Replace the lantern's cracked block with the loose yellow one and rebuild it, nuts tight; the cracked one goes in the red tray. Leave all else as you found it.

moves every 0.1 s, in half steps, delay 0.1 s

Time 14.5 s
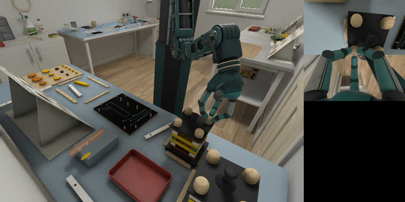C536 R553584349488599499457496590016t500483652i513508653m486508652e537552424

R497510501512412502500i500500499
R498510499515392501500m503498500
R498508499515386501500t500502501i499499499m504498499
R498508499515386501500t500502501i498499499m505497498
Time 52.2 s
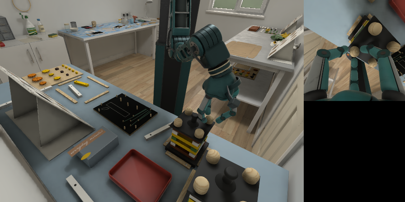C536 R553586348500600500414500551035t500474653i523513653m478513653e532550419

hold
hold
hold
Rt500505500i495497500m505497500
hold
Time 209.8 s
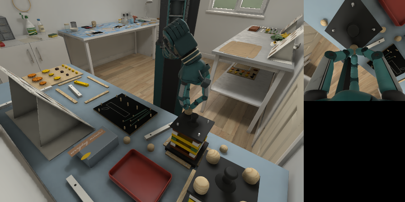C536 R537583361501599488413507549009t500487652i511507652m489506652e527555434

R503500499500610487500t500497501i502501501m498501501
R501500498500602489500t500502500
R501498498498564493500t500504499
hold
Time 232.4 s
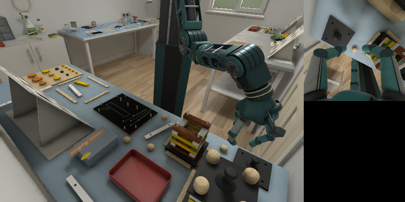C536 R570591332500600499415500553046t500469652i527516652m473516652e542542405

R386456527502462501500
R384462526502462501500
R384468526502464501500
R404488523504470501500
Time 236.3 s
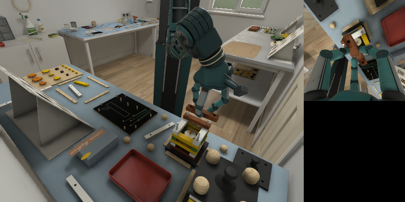C536 R546575346500600500401500511027t500480652i520512652m482511651e529545408

R597544544500496500500m503499499
R576570536501496498500m502500499
R556594527501494498500m502500499
R537608516501494498500m503500499
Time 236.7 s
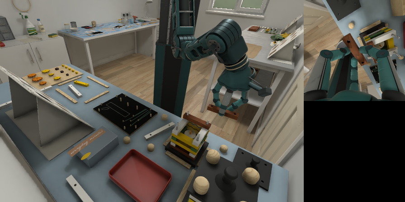C536 R567584356500600500400500507026t500480652i520511652m482510651e537549417

R520612509500496500500m503500499
R509600505498496499500m503500500
R504582501m503500500
R500562500499498497500m503500499
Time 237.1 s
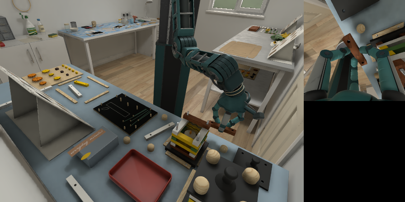C536 R573607358499600501400499503026t500480652i520511652m482510651e538551422

R498546499m503500499
R498538499m503500499
R498532499m503501499
R500520500m503501499
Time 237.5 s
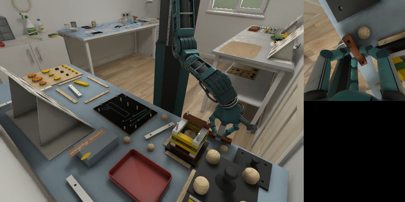C536 R573618358500600500400500503026t500480652i520511652m482510651e538551422

Rm503501499
Rm502501500
Rm502501500
Rt500501500i496497499m502501500
Ri499499500m501500500
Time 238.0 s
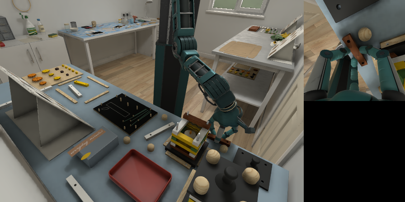C536 R573621358500600500400500503025t500480652i520512652m482510651e538551421

Rt500499500i501500500m499500500
Rm499501500
Rt500498500i501501500m498501500
Rt500497500i502501500m497502500
Rt500492500i505503500m494503500
Rt500491500i506504500m493504501
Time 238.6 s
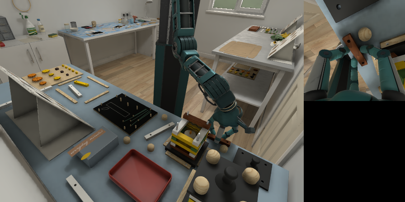C536 R573621358500600500400500503031t500477652i522513653m480512651e538551421

Ri504502500
hold
hold
hold
R500496500
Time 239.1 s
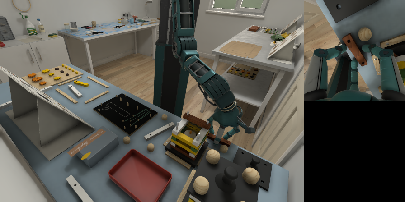C536 R573621358500600500400500503045t500469652i527516653m474515652e538551421

R500476500
R500454500
R498434499
R497420501499502502500
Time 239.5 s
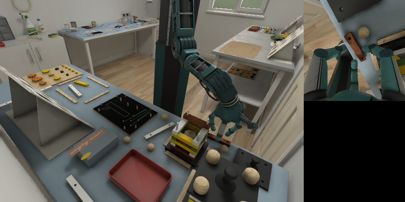C536 R573614358501600500400501502045t500469652i527516653m474515652e538551422

R494404500500506500500
R490396498502506501500
R480392497502506501500
R465398496502506501500
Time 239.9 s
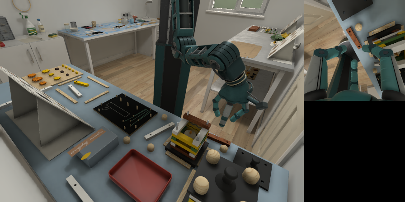C536 R571593358500600499400500506045t500469652i527516653m474515652e537551422

R441416493502506501500
R418438491502506501500
R405476491502506501500
R407510492502506501500
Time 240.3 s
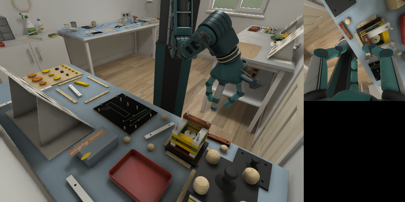C536 R557577357500600499401500511045t500469652i527516653m474515652e534550418

R438534495
R474542497499502502500
R494528500
R499510502
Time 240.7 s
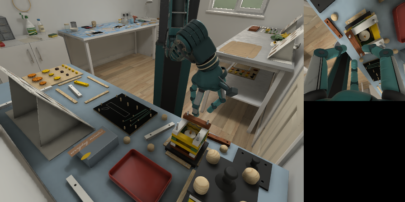C536 R546583356500600500401500513045t500469652i527516653m474515652e529550419

R500500500500500500500
hold
R499504497
R501522498
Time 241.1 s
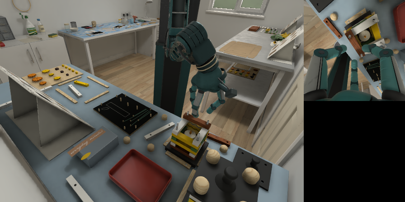C536 R546584356500600500401500513045t500469652i527516653m474515652e529551420

R502538501
R501546503
R500542500
R500526500
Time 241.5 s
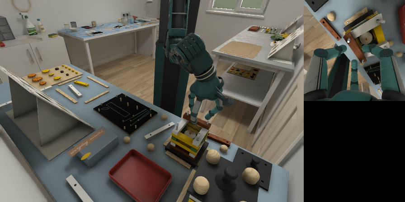C536 R546592356500600500401500513045t500469652i527516653m474515652e529551421

hold
hold
hold
Rt500505500i495497500m504498500
Rt500509500
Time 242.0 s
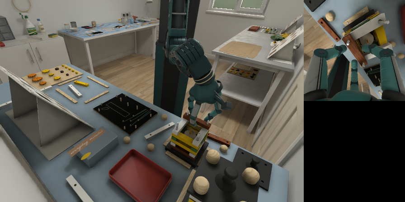C536 R546594356500600500401500513045t500469652i527516653m474515652e529552422

Rt500504500
Rt500505500i495497500m504498500
Rm504498500
Rm504498500
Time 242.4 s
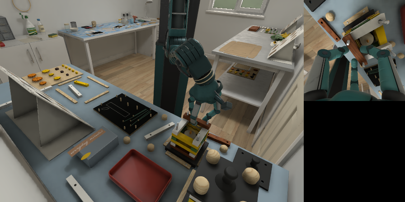C536 R546594356500600500401500513032t500477652i521512653m478513652e529552422

Rt500502499i496498498m503498499
Rt500503498i495497497m503498498
R500486500t500504498i493496497m504498498
R500464500
R500446500t500503500
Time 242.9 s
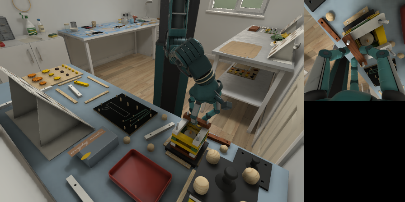C536 R546593356500600500401500513027t500479651i520511652m482511651e529552422

R500438500
R516438502500498500500
R545442504500496500500
R574464508502496501500
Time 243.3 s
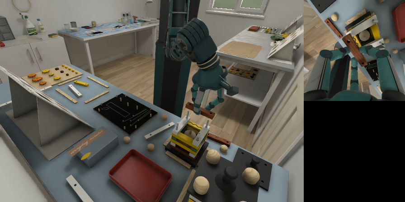C536 R547580356500600499401500513026t500480652i520511652m482510651e529550418

R595498509502496501500
R593540508500494500500
R574576508501494498500
R549600505501494498500
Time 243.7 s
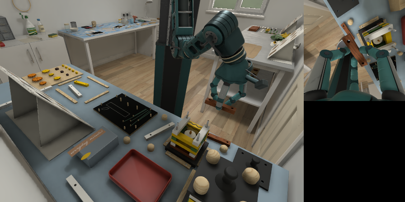C536 R565579358499600500400499509026t500480652i520511652m482510651e536550418

R525610503498494499500
R510606502498494499500
R504590501
R501570503499498497500
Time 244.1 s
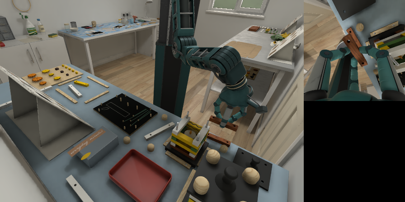C536 R572601358499600501400499504026t500480652i520511652m482510651e538551422

R499550502t500503499m503500500
R498540499m503500500
R498536499m503500500
R498526499m504500499
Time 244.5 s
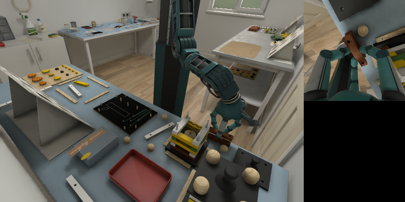C536 R573613359500600501400500503026t500480652i520511652m482510652e538551422

R500512500m504500499
Rm503500499
Rm503500499
Rm503500499
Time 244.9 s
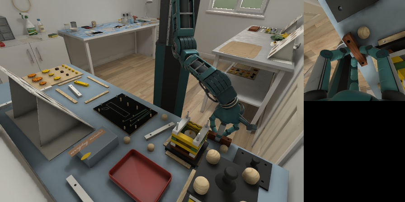C536 R573617358500600500400500504025t500480652i520511652m482510652e538551422

Rt500501500i497498499m502500500
Rt500499500i499500500m500500501
Ri501500500m499501500
Rt500498500i501501500m498501500
Rt500498500i502501500m498501500
Rt500497500i502501500m497502500
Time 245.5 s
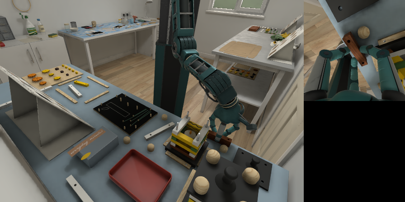C536 R573617358500600500400500504029t500479652i522512653m481511652e538551422

Rt500491500i506504500m493504500
Ri505503500
Rm495503500
hold
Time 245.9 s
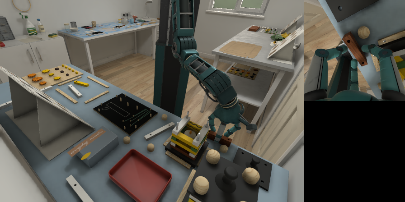C536 R573617358500600500400500504043t500470652i527515653m475514652e538551422

hold
hold
R500484500
R500460500
R498432499500506500500
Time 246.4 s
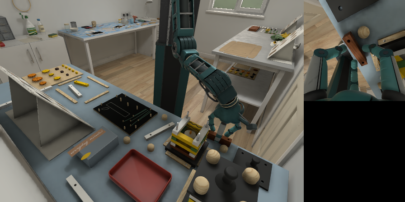C536 R573617359500600500400500504045t500469652i527516653m474515652e538551422

R497410497500516500500
R489394490500524500500
R478384479502530501500
R458392468502532501500
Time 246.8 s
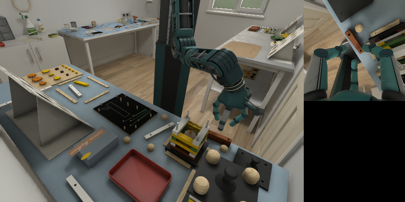C536 R572598357501600499401501514045t500469652i527516653m474515652e537552423

R431410460502532501500
R405436463501532503500
R387464476499532502500
R380490497500530500500
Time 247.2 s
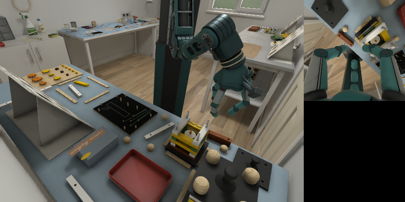C536 R558578350500600500407500537045t500469652i527516653m474515652e534549416

R380508520502530501500
R405526527501526503500
R445540523499520502500
R476538513499512502500
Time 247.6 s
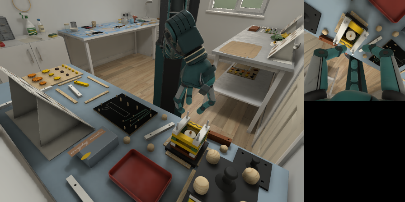C536 R533579352501600500418500557045t500469652i527516653m474515652e525551421

R494520504
R500506500
hold
hold
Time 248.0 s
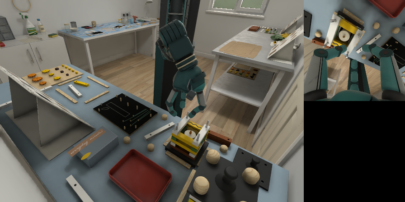C536 R530584354500600500421500561045t500469652i527516653m474515652e525553425

R500518500
R500536500
R500544500
R500544500
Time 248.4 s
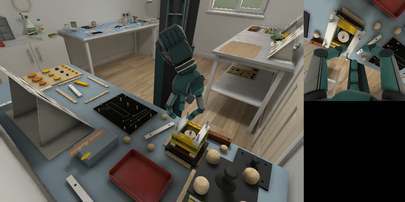C536 R530588354500600500421500561045t500469652i527516653m474515652e525553426

R500542500
R500538500
R500522500
hold
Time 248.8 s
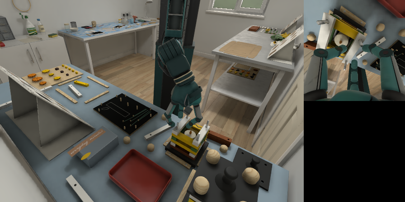C536 R530596354500600500421500561045t500469652i527516653m474515652e526554428

hold
Rt500502500i497498499m502499500
Rt500508500i495497499m504498500
Rt500504500
Rt500504500i496498500m504498500
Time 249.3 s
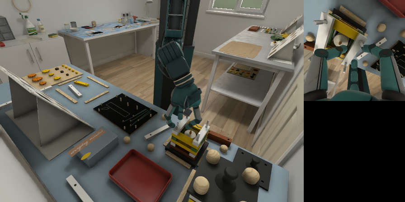C536 R530598354500600500421500561041t500472652i525515652m475514652e526554429

Rt500504500i496498500m504498500
Rm504498500
Rt500501500i499500500m501499500
Rt500503498i496498498m504498498
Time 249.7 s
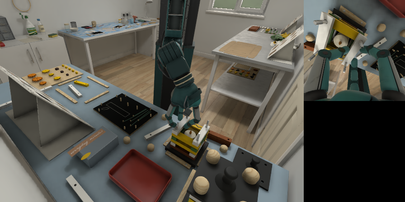C536 R530598354500600500421500561030t500477653i521512652m480512652e526554429

R500496500m504498498
R500476500t500505498i495497498m505497498
R500452500
R500438500
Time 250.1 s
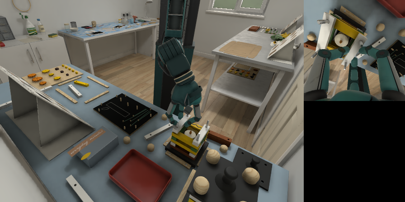C536 R530594354500600500421500561026t500477652i518510651m482510651e526554428

R503434497i499499500m502499500
R518436485i499499500
R539444468
R564464447500502500500
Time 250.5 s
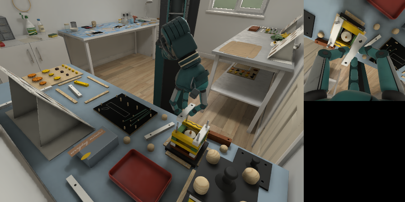C536 R532582353500600499421500561026t500477652i518510651m482510652e525552423

R582488432
R591512427501502498500
R587534430501502498500i499498500m501498499
R572562441i499498500m501498499
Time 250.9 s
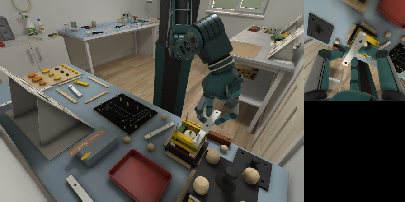C536 R550579337500600501422499562026t500477652i518510651m482510652e531546411

R555586454498502499500i499498500m501498499
R534604470498504499500i499497499m501497499
R519610483i499497499m501497499
R509604493i499497499m501497499
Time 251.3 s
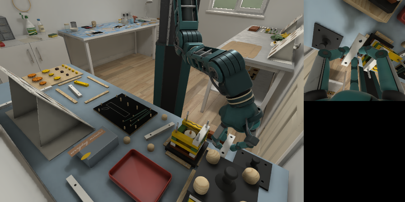C536 R561595329500600502423499563026t500477652i518510652m483510651e537542404

R501586496496502499500i500497499m501497499
R498566499i500497499m500497499
R497548501i500497499m500497499
R497538501i500497499m500497499
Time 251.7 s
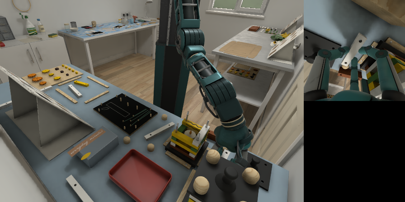C536 R562615328500600501423500564026t500477652i518510651m483510651e538540402

R497534501i500497500m500497500
R500520500i500497500m500497500
R500506500i500497500m500497500
Ri500497499m500497499
